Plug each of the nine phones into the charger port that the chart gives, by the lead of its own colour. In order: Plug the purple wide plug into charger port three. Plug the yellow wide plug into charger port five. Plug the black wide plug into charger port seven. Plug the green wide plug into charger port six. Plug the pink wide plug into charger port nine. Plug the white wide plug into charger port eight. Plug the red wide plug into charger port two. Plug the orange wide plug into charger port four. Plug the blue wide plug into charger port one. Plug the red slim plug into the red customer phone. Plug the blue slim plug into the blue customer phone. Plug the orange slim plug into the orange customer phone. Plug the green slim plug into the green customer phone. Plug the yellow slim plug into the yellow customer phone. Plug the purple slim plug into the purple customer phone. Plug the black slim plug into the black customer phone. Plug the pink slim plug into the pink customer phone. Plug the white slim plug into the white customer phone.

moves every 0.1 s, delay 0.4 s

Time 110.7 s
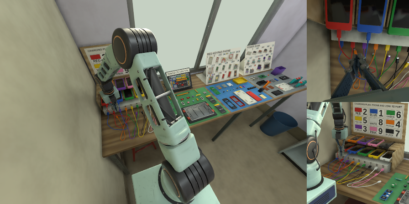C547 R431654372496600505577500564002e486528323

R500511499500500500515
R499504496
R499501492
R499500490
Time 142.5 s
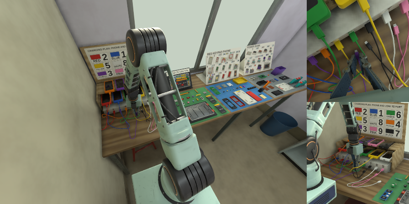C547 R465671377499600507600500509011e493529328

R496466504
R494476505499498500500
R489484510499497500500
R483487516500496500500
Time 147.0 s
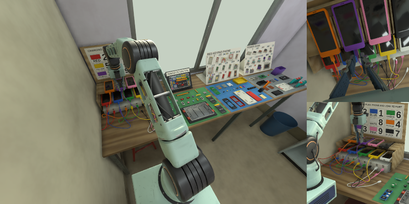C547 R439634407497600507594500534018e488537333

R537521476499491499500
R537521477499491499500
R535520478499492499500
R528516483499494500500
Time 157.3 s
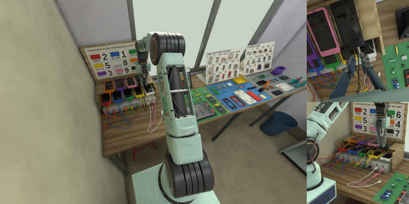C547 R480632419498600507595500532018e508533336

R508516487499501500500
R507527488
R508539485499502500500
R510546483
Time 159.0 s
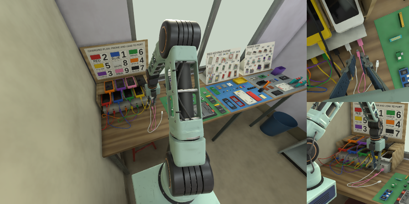C547 R495659393499600506597500522018e514526331

R500516500
R500513501
R500508500501500500515
hold
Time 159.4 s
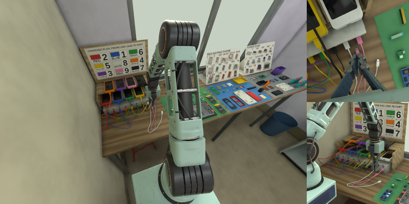C547 R496662391499600506598500521002e514526331

hold
hold
hold
hold
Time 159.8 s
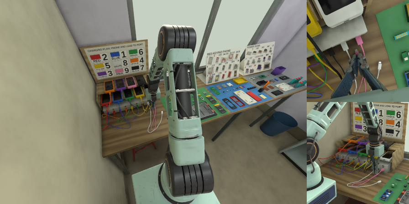C547 R496668391499600507598500521004e513529334

R500506500500501500500
R500510500
R500508500
hold
hold
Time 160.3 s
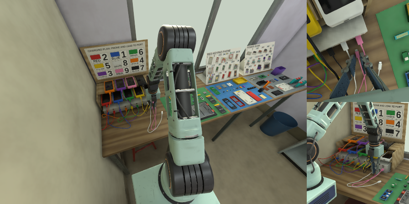C547 R496668391499600507598500521017e513529334

hold
R500500500500500500483
hold
hold
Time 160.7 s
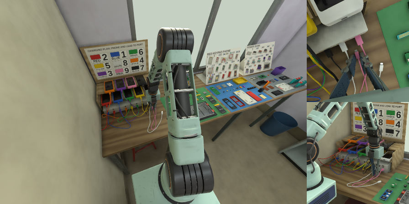C547 R496671391499600507598500520017e513531335

hold
hold
hold
hold
hold
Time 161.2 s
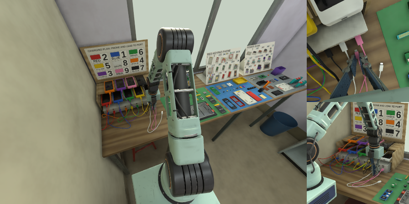C547 R496671391499600507598500520012e513531335

R500488500
R500474500
R499461500
R499453500
R499449500
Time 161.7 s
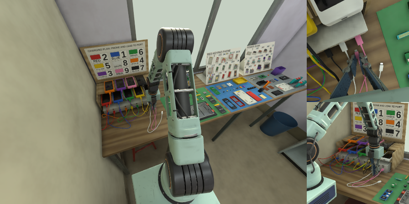C547 R496671391499600507598500520011e513531335

R498451501
R498454502
R497458502
R493471503499499500500
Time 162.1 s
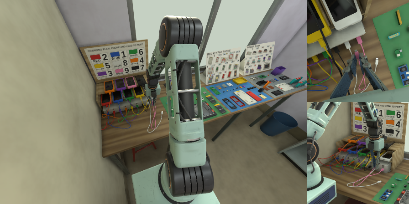C547 R495655391499600508598500521011e515522327

R487483507499498500500
R476494512500497500500
R467500516500497500500
R462504519500497500500
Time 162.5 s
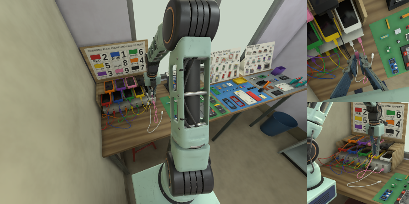C547 R495634391499600508598500521011e516514317

R460508520501496500500
R460513520501496501500
R461515519501496501500
R465515517501496501500
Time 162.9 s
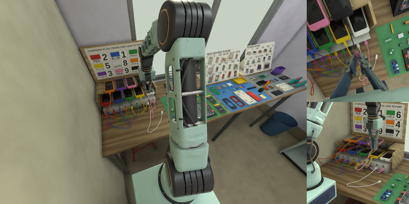C547 R485630396499600506597500524011e512517320

R472512514502497500500
R483507511
R491504509
hold
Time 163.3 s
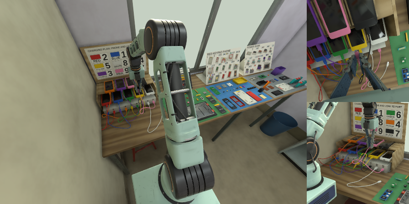C547 R470634404498600506596500529011e504527330

hold
R500499500
hold
R500500501
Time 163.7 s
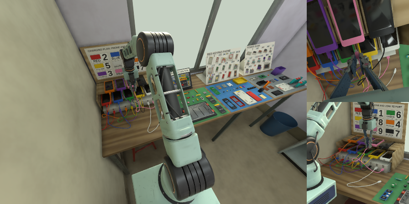C547 R459639410498600507595499532011e498534334

R500500503
R499500505
R498501507
R498501507
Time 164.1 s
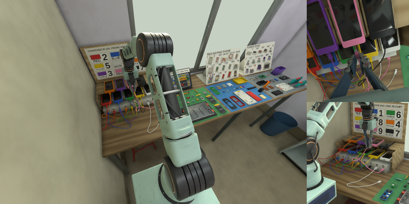C547 R458639410498600508595500532011e498534334

R498500507
R498499508
R497501509
R496500511501500501500
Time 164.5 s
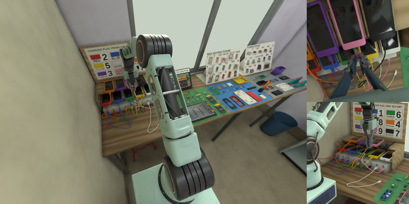C547 R458639412498600508595500532011e498536335

hold
hold
R499501503
R500500500501500500500
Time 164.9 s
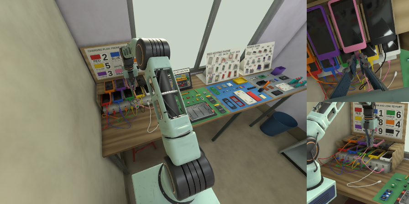C547 R457639415498600507595500532011e497539338

hold
R500500500
hold
hold
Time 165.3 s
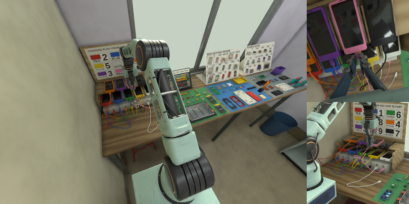C547 R457639416497600507595500532011e497539338

R500500500500500500510
R500500500500500500507
hold
hold
R501496499
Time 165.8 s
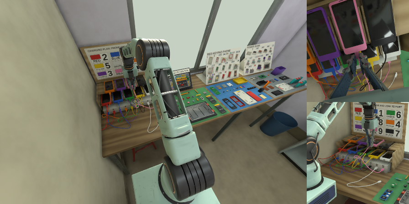C547 R457639416498600507595500533011e497539337

R502487499
R508483495500501500500
R517487490500504500500e514482490
R525494486500506500500
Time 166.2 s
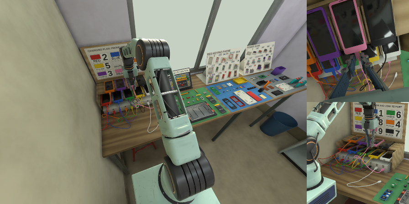C547 R457639416498600507595500533018e497539337

R527499484500506500500
R530504481499507500500
R537508477499508500500
R540511476499509500500
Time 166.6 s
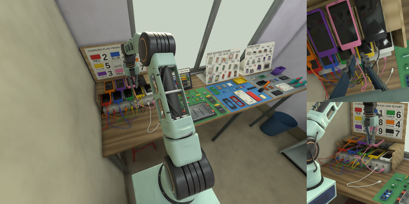C547 R462633413498600508596500529018e500533334

R537512478499508500500
R534517480499508500500
R535523479499508500500
R537526478500508500500
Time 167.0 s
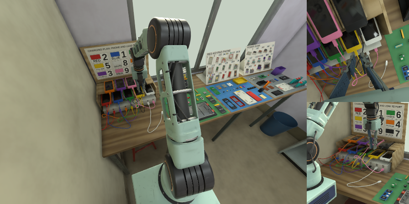C547 R477635403499600508598500518018e507524328

R537527477500508500500
R537526477499508499500
R538527477499509499500
R532524480500508500500
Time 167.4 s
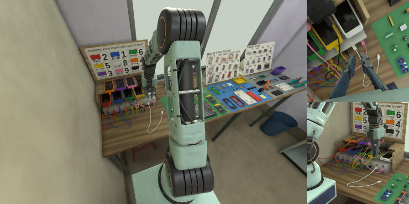C547 R493644394499600507600501505018e513519324

R525518485500505500500
R515511491499503500500
R506504496
hold
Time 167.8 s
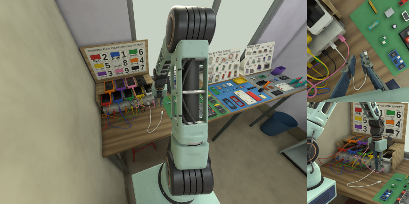C547 R509656384500600507600500492018e518519323

R500500500500500499500
hold
hold
R499510498
